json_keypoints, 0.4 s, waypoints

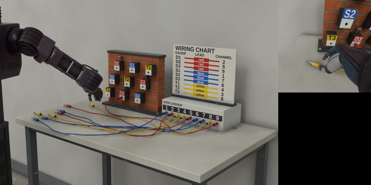R 620 -151 47, 37 43 -82, 75 -66 0, 11, tips 13 23 104, 13 55 105, 6 36 62, -9 34 55, -18 33 50. Base. Camera -1294 -1157 561, 91 35 -22, 36 -93 0
{"arm": {"points": [575.2, -202.9, 145.3, 608.7, -141.2, 46.8, 631.6, -161.4, 46.6], "thumb": [12.6, 22.8, 104.5], "index": [12.7, 55.4, 105.2], "middle": [5.5, 36.4, 62.0], "ring": [-8.8, 33.9, 55.3], "little": [-17.7, 32.6, 50.1]}, "base": [0.0, 0.0, 0.000]}

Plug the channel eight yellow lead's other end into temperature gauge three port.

{"arm": {"points": [593.3, -187.4, 110.3, 626.0, -124.4, 12.4, 649.2, -144.0, 12.3], "thumb": [12.5, 22.6, 104.5], "index": [12.6, 55.7, 105.2], "middle": [5.5, 36.3, 62.0], "ring": [-8.9, 33.8, 55.4], "little": [-17.4, 32.7, 50.1]}, "base": [0.2, -0.1, 0.000]}
